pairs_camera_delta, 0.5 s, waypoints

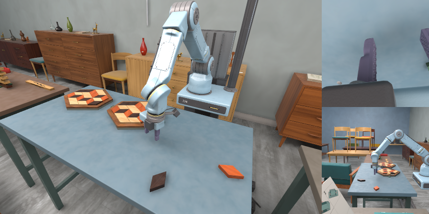R -20 119 630, -1 87 49, -69 -37 63, 52. Base. Camera 469, 2 -87 -49

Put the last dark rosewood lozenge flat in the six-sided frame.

position x=+31 y=+75 z=-121 rotation rx=+0.2 ry=-25.3 rz=-13.6 | base forward=+0 left=+0 turn_left=+0.0
